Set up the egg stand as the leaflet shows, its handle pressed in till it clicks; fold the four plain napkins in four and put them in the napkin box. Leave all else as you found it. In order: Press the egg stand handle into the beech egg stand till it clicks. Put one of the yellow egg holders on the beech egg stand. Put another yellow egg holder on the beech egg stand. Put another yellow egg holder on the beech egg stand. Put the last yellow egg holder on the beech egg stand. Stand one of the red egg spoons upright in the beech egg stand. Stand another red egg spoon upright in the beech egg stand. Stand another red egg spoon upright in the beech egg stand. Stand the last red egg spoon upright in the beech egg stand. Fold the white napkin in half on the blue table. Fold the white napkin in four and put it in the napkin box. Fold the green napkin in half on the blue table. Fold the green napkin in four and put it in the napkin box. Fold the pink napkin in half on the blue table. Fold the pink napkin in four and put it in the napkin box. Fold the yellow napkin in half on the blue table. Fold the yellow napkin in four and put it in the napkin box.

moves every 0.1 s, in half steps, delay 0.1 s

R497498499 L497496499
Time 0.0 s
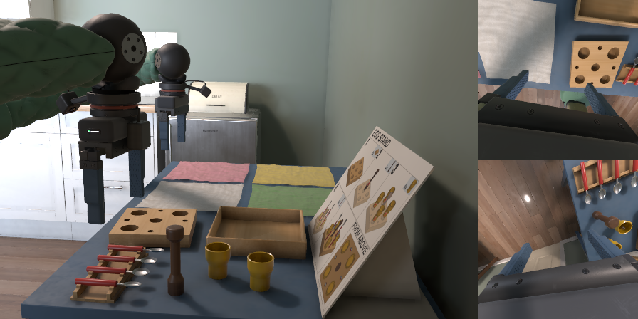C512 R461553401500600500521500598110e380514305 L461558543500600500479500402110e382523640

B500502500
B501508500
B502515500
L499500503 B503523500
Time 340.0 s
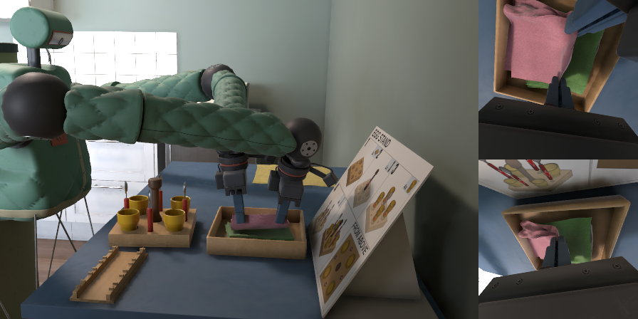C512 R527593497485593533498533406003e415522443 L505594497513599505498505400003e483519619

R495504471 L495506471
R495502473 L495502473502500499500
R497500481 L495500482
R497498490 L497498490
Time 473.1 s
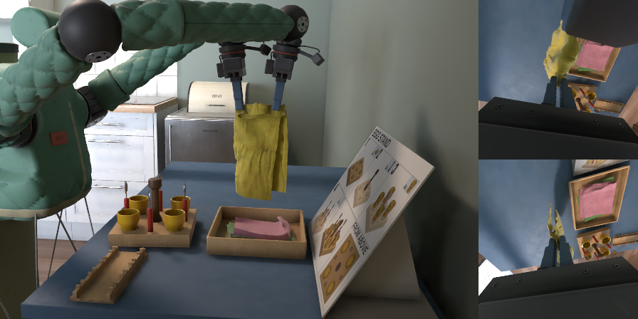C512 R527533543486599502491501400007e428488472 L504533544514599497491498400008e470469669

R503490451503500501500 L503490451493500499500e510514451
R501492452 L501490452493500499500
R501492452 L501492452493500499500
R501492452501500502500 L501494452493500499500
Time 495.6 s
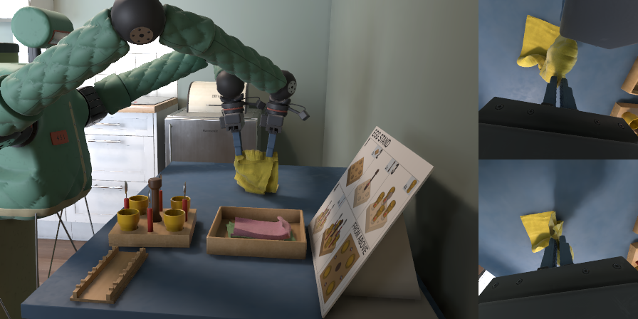C512 R527576589486599502490500401007e443479509 L504576592514599499490500401008e474491713

R495524471 L494524469
R495524471 L494524469
R495522471 L495524471
R494524469e509522491 L494524469e518514463
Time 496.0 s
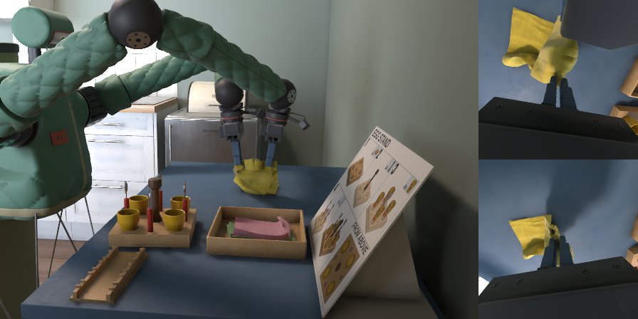C512 R526582582486599502490500401007e443481505 L503582584514599499490500401008e477493707

R493524467 L494524469
R494522469 L494522469
R494522469 L494522469
R493524470e513542474 L494524469
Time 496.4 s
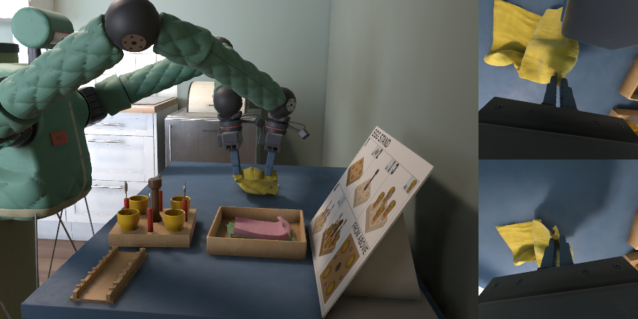C512 R525587577486599502490500401007e442483501 L502587579514599499490500401008e480495699

R494524469e515554465 L495524471
R494524469e512550468 L495522471
R495522471 L494522469
R494522469 L494522469
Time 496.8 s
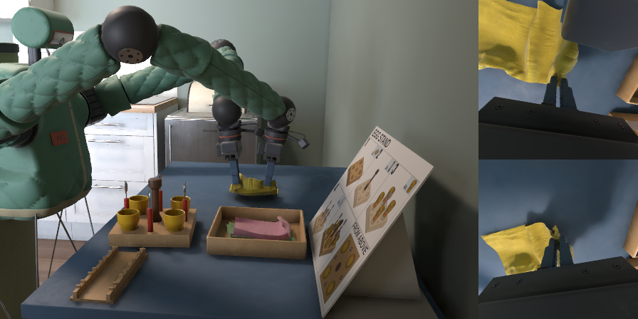C512 R525593570486599502489500401007e442489493 L502593572514599499490500401008e483497692

R494522469 L494522469
R494522469 L494524469e514520456
R495522471 L495524471
R495520475 L495520473
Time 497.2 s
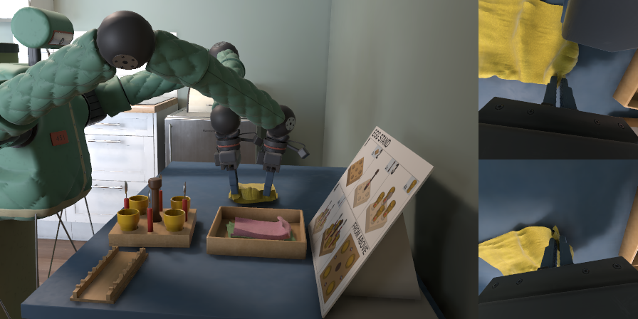C512 R524599563486599502490500401007e441492489 L501599565514599499490500401008e485500685

R496518477e509538484 L496516477
R498512483e510544481 L498510483
R497506490e511544483 L497506490
Re511530494
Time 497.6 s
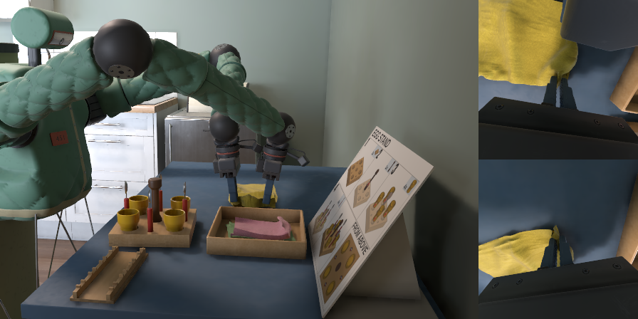C512 R524602560486599502489500401007e441497484 L501602562514599499490500401008e486501681

R497498499
hold
hold
hold
hold
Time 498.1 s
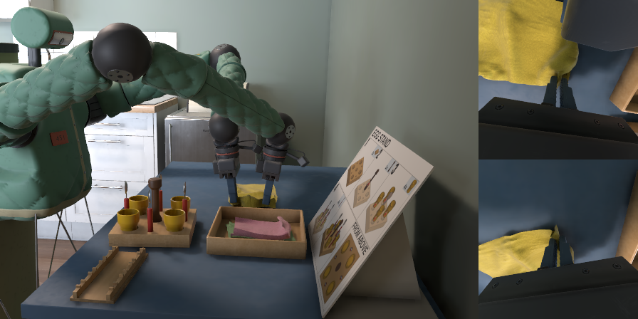C512 R523602560486599502489500401007e441497483 L501602562514599499490500401008e486501680

R499496503
L499498503
hold
hold
R498498501
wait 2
R498498501 L498498501
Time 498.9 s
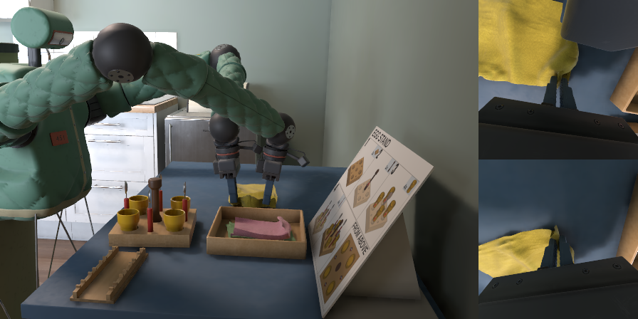C512 R524602560486599502489500401007e441498484 L501602562514599499490500401008e486502681

R498500501 L497500499
R499502498 L497502499
R499502498 L496504500
R499504498 L496504500500498500500
R499502498499498498500 L496504500
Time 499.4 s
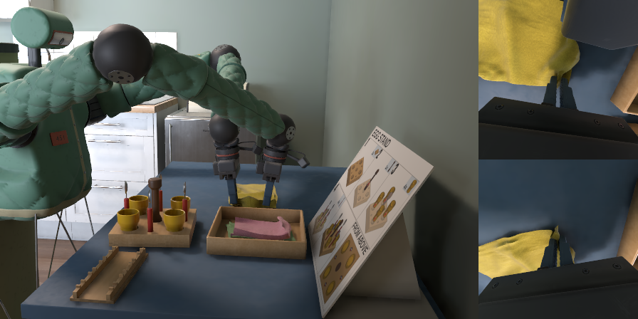C512 R524603559486599502489500401007e442498483 L500603562514599499490500400008e486502680

R499500498 L497502499
R498498501
hold
hold
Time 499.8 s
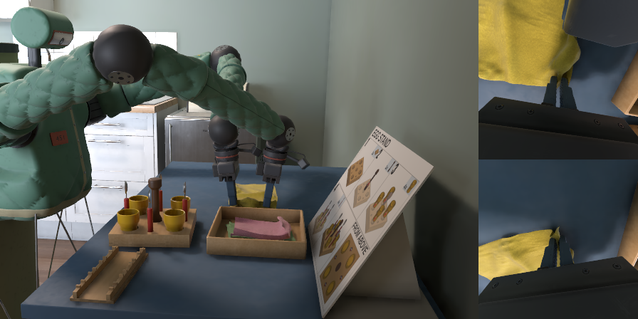C512 R524604559487599501490500400007e442498483 L500604562514599499491500400008e487503680

R498498501
hold
L498498501
R498500501 L498500501
hold
R497502499 L498500501
R497502499500500500508 L500500500500500500507
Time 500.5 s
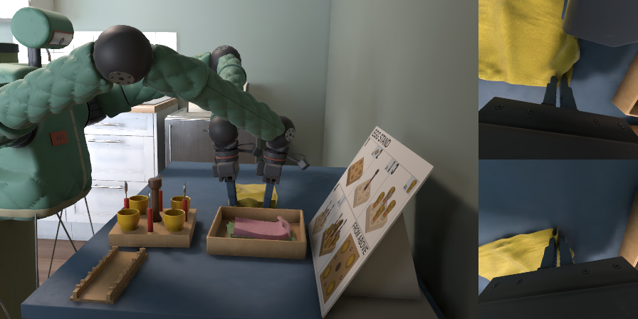C512 R524604559487599501490500400007e442499483 L500604562514599499491500400008e487503680

R496500497 L498500496
R496500493500500500510 L499500494500500500514
R498500492 L498498492
R498500492498500501506 L498498492500500500507
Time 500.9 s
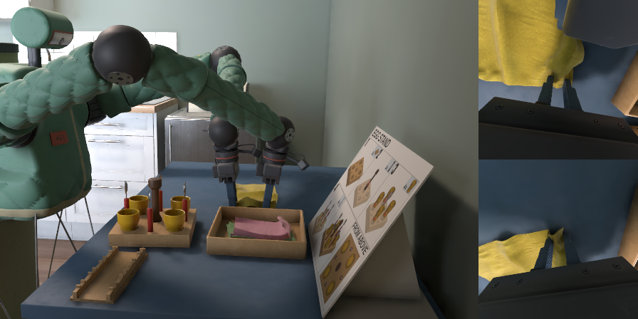C512 R524604558487599502490500400023e441499482 L500604561514599499491500400022e487503679

R498500492 L498498492
R496500493500500500507 L498498492500500500507
R496500493 L498498492
R496500493500500500507 L498498492500500500507
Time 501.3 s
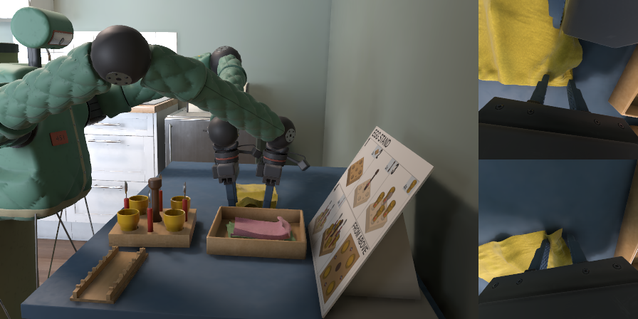C512 R523604557487599502490500400036e441499481 L500604559514599499491500400036e487503677

R498500492 L498498492
R498498492 L497496495
R497496495
L497496499
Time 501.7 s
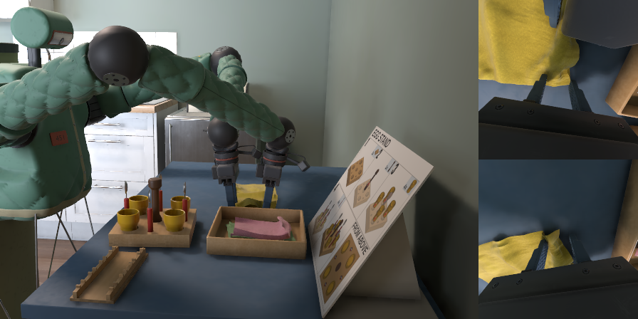C512 R523604555487599502490500400043e440499480 L500604557514599499491501400043e487504676

R498496501
hold
hold
R498496501 L498490501
R498494501 L498482501
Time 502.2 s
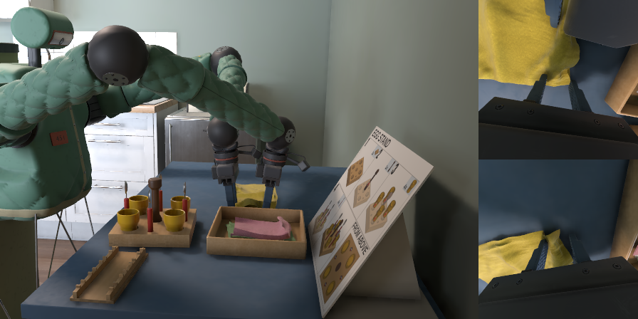C512 R523604555486599501490500400043e440499480 L500604557514599499491500400043e487503676

R498488501 L498470501
R498484501 L499458503497502499500
R500482500 L502456512
R500482500 L507462526501500502500e496494523
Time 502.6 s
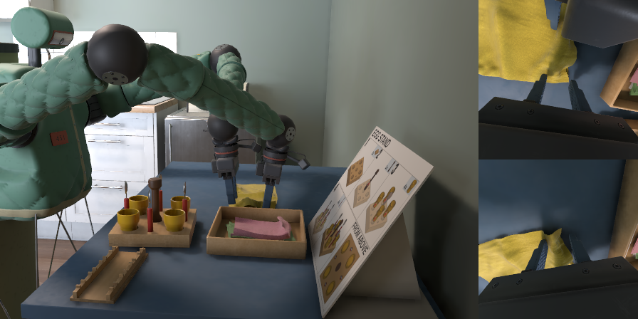C512 R523602555486599501490500400043e439498480 L500597557514599498490499401043e486501679

R500482500 L512472539e497500531
R498482501 L518480549499500503500e497508545
R498482501 L520486557500500504500e497514549
R501482502 L518488558500500504500e497514549
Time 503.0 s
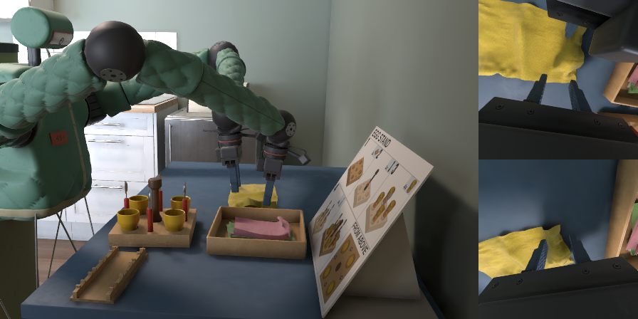C512 R523599554487599501490500400043e438496480 L503592566512599498490499401043e484499689

R501482502499502498500 L518488558500500504500e496516548
R502482504 L517488557e495516546
R502482504499500498500 L517488557502500504500e495516544
R502482504500500496500 L519488556502500504500e494514542
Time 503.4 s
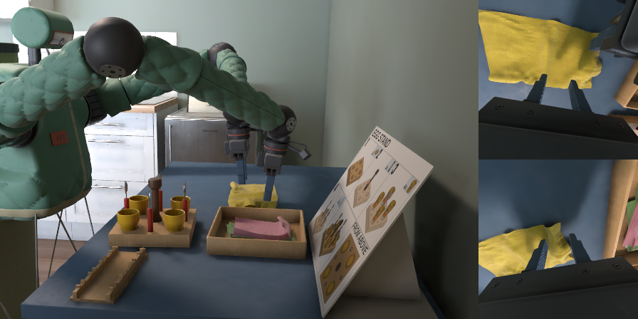C512 R524595555487599501490500401043e438495480 L507590578509600498490499401043e482500701

R503484505499500494500 L523490554500500504500e494516540
R504484507499500494500 L526494552
R505486509500500496500 L531498549500500504500
R504486507500500496500 L534502545
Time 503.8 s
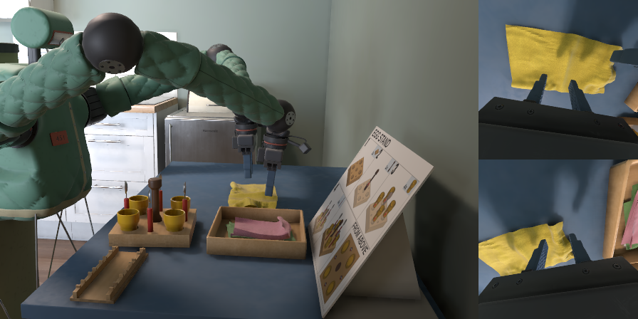C512 R525592556491600501490500401043e437493481 L513589590507600498490499401043e479502711

R504488507499500494500 L537504543502500504500
R503488510499500494500 L537506543502500504500e501520515
R504492511499500494500 L537506543500500504500e500518516
R505494513501500493500 L536504542500500504500
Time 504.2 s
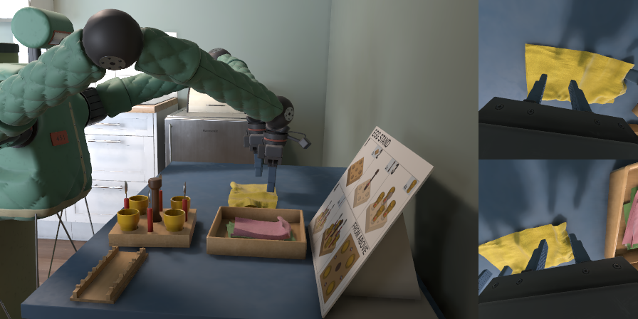C512 R527590558495600500490499401043e437491483 L522591600503600499490499401043e478505717

R506496511501500493500 L535504538
R505496509 L529504532501500502500
R501496506499500498500 L520502523501500502500
R500498504499500498500 L509500513
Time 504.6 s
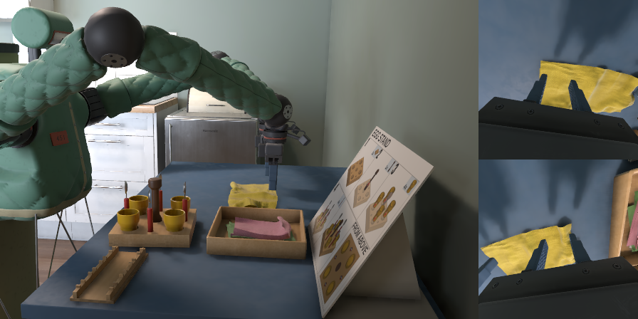C512 R528590561499600500490500401043e438490484 L529592608501600499490499401043e477508721

L503496505
L500496500
hold
hold
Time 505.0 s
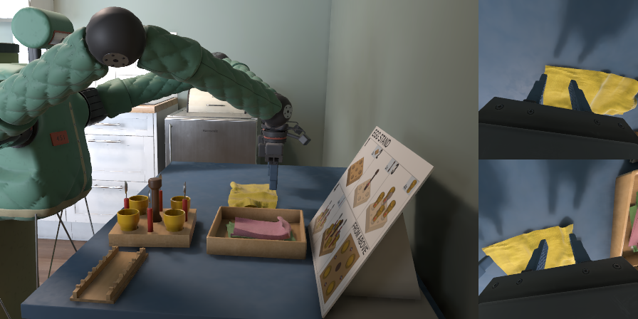C512 R528590561500600499490499401043e438490484 L530592609500600499490499401043e477508721

hold
hold
R496496497
L496496497
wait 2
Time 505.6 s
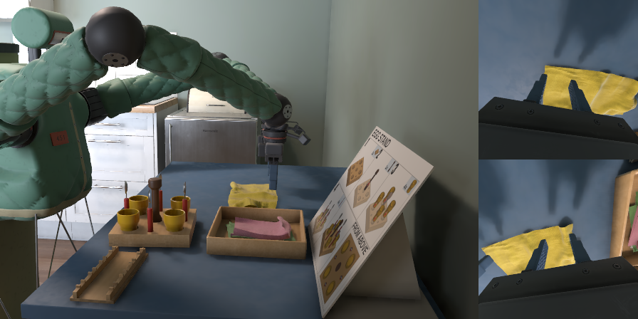C512 R528590561500600499490499401043e438490484 L530592609500600499490499401043e477508721

L499496498
hold
R498498496 L497498499501498502500
R498500496 L497500499
R498504496501500502500 L499502498500496504500
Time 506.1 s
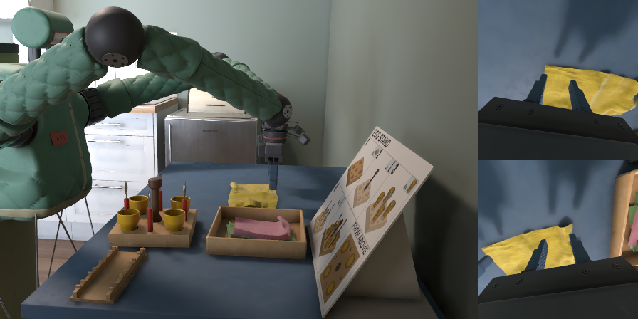C512 R528590561499600499490499401043e438490484 L530593609500600500490499400043e477509721

R497508495501500506500 L500506500501494506500
R496512493502502508496 L498512501500492509497
R498516492502502508500 L498514501500490509500
R498518492501502511496 L501514502500488509500e513516482
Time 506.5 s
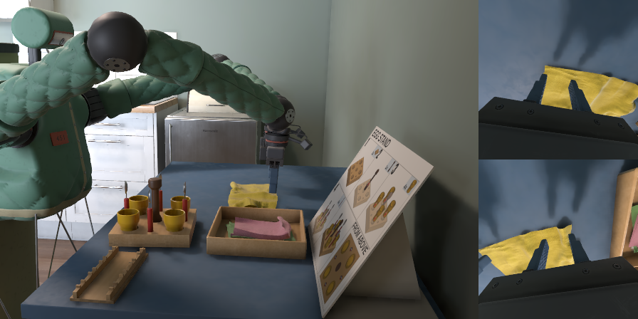C512 R528594560493600501489500401036e439493483 L530596609493600499498499400040e479511720

R495516491501502511500 L501514502501488511500
R495514491502502508500 L498514501501488511496
R498512492502502508500 L498512501500490509500
R497510495501502506500 L498508501501492506500
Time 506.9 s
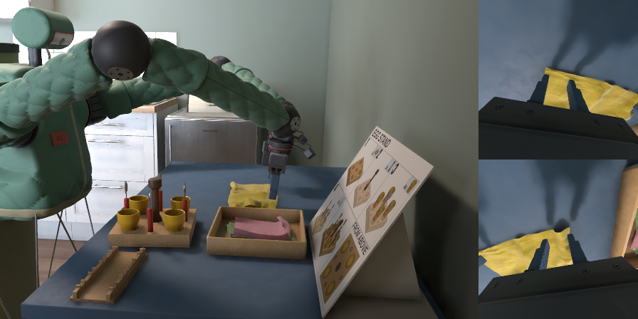C512 R528597558487599502487500401036e441497483 L531599610486599499505500400036e480513719

R498506496500500504500 L500506500500494504500
R498502496501500502497
hold
hold
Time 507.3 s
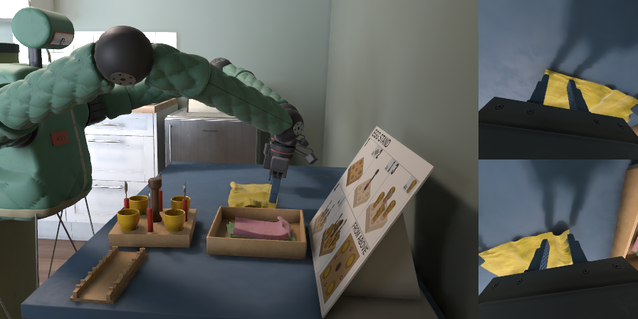C512 R528599558485599502487500401033e442499483 L531600610484599499508500400036e480514718

L497496499
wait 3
R497498499 L496498497
R497502499 L498500496
R499508498498500501500 L498504496
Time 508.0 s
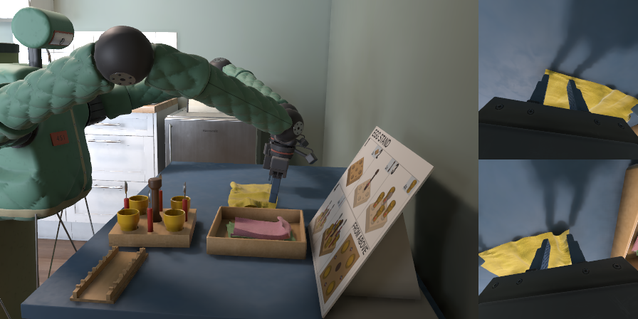C512 R528599558485599502487501401033e442499483 L531600610484599499508500400036e480514718

R499512498 L498508496
R499514498 L498510496
R498514496e516518512 L500508496
R499510498 L499504494
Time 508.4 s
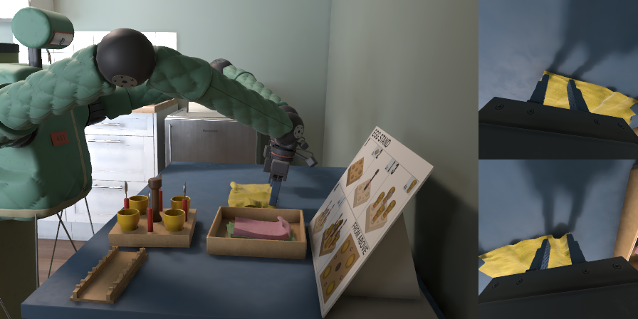C512 R528603558484599502487500401033e443500484 L531603609484599499508500400036e481515717

R497504499 L498502496
R497500499
L497498499
hold
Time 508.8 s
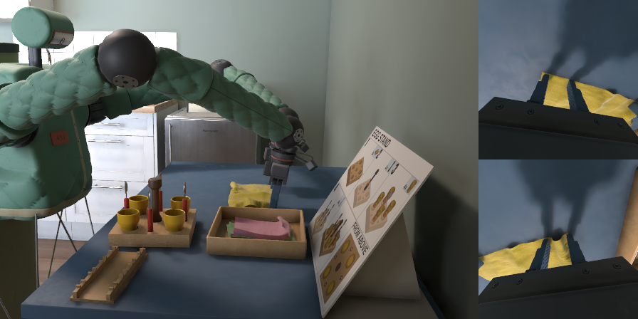C512 R528604558484599502487500401033e443500485 L531604609484599499508500400036e481515717

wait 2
R497500499 L497498499
R497502499 L497502499
R497504499 L497502499
R497502499 L497502499
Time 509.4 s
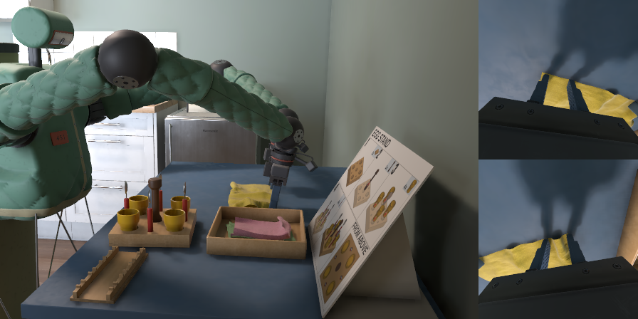C512 R528604558485599502487500401033e443501485 L531604609484599499508500400036e481516717

R496504500 L497502499
L497502499
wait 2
R497504499500500500493 L496502497500500500490
R496504502 L497502495500500500490
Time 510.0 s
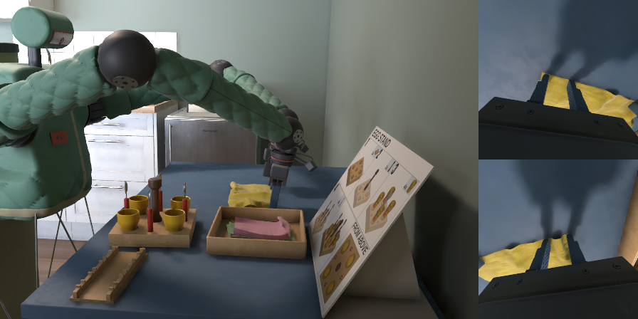C512 R528604558485599502487500401033e443501485 L531604608484599499508500400036e481516717

R498504505501500502490 L498502492500500500490
R499502507499500503493 L498502492500500500490
R498502505498500501491 L498502492500500500490
R497504506500500500496 L499502489
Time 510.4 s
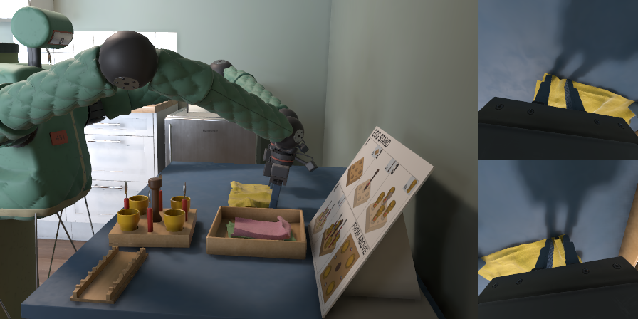C512 R529604559484599501487499401014e444501486 L531604607484599499508500400017e482516716

R497504506500500500497 L497502490500500500493
R498502505 L497500490
R498502505500500500492 L497502490500500500495
R497502506500500500494 L497502490500500500495
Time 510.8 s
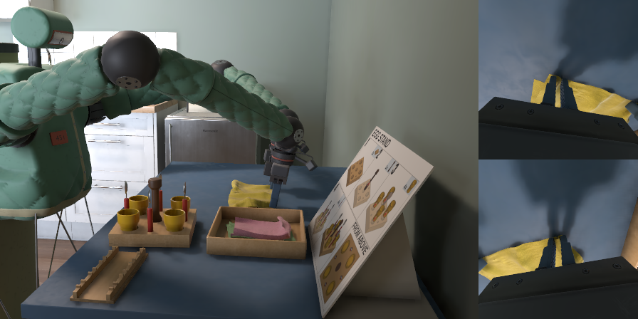C512 R529604560484599501487499401010e445501487 L531604606484599499508500400003e482516714

R496502505500500500495 L498502492
R496502502500500500495
hold
hold
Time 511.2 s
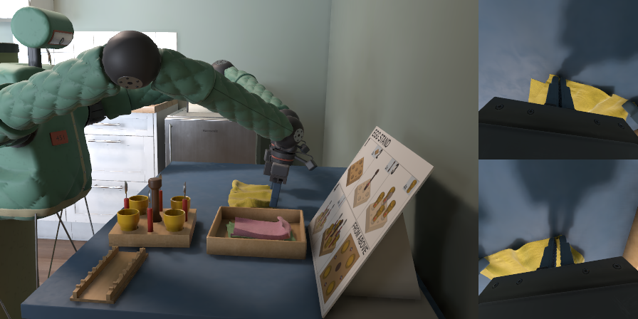C512 R529604561484599501486499401009e445501487 L531604605484599499508501400002e483516714

R497498499502498499500 L496498497500502500500
R495494498503496501500 L495494498500504500500
R492486498503492501500 L493484499500506500500
R490476499502490499500 L491474500503508501500
R488466500502492499500 L487466501502506499500
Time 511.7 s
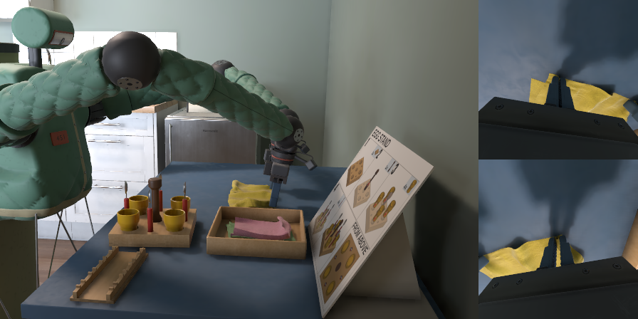C512 R528603561484599502490501400009e444500486 L531603605484599500504501400002e482515714

R487464501 L484464500502504499500
R483466502499498498500 L484466500501502497500
R482470501498500496500 L483468498e498490496
R481470499500500496500 L480468502500500496500e496486500
